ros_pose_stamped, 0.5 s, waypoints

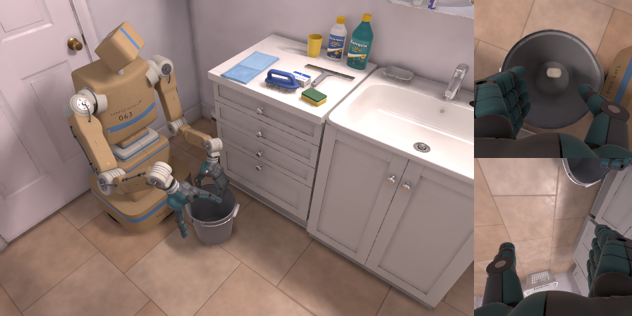R 750 -180 581, 32 28 -90, -6 96 28, 156, tips 0 -96 181, 43 93 184, 14 93 184, -14 93 184, -43 93 184. L 529 101 322, 14 -36 -92, -93 -37 0, 107, tips 0 67 180, 43 -65 183, 14 -65 183, -14 -65 183, -43 -65 183. Camera 1474 -736 1710, -49 55 -68, 77 64 -3
right_pose: {position: {x: 0.7499, y: -0.1799, z: 0.5814}, orientation: {x: -0.006, y: 0.976, z: 0.144, w: 0.165}}
right_gripper: {position: 0.1564}
right_thumb: {thumb_x: 0.0000, thumb_y: -0.0959, thumb_z: 0.1806}
right_index: {index_x: 0.0427, index_y: 0.0930, index_z: 0.1836}
right_middle: {middle_x: 0.0142, middle_y: 0.0930, middle_z: 0.1836}
right_ring: {ring_x: -0.0142, ring_y: 0.0930, ring_z: 0.1836}
right_little: {little_x: -0.0427, little_y: 0.0930, little_z: 0.1836}
left_pose: {position: {x: 0.5290, y: 0.1010, z: 0.3220}, orientation: {x: 0.810, y: -0.551, z: 0.164, w: 0.110}}
left_gripper: {position: 0.1065}
left_thumb: {thumb_x: 0.0000, thumb_y: 0.0675, thumb_z: 0.1799}
left_index: {index_x: 0.0427, index_y: -0.0648, index_z: 0.1832}
left_middle: {middle_x: 0.0142, middle_y: -0.0648, middle_z: 0.1832}
left_ring: {ring_x: -0.0142, ring_y: -0.0648, ring_z: 0.1832}
left_little: {little_x: -0.0427, little_y: -0.0648, little_z: 0.1832}

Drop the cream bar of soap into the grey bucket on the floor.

right_pose: {position: {x: 0.7498, y: -0.1801, z: 0.5815}, orientation: {x: -0.006, y: 0.976, z: 0.143, w: 0.166}}
right_thumb: {thumb_x: 0.0000, thumb_y: -0.0958, thumb_z: 0.1806}
right_index: {index_x: 0.0427, index_y: 0.0928, index_z: 0.1837}
right_middle: {middle_x: 0.0142, middle_y: 0.0928, middle_z: 0.1837}
right_ring: {ring_x: -0.0142, ring_y: 0.0928, ring_z: 0.1837}
right_little: {little_x: -0.0427, little_y: 0.0928, little_z: 0.1837}
left_pose: {position: {x: 0.5237, y: 0.1144, z: 0.3939}, orientation: {x: 0.809, y: -0.553, z: 0.160, w: 0.115}}
left_gripper: {position: 0.1074}
left_thumb: {thumb_x: 0.0000, thumb_y: 0.0680, thumb_z: 0.1799}
left_index: {index_x: 0.0427, index_y: -0.0652, index_z: 0.1832}
left_middle: {middle_x: 0.0142, middle_y: -0.0652, middle_z: 0.1832}
left_ring: {ring_x: -0.0142, ring_y: -0.0652, ring_z: 0.1832}
left_little: {little_x: -0.0427, little_y: -0.0652, little_z: 0.1832}
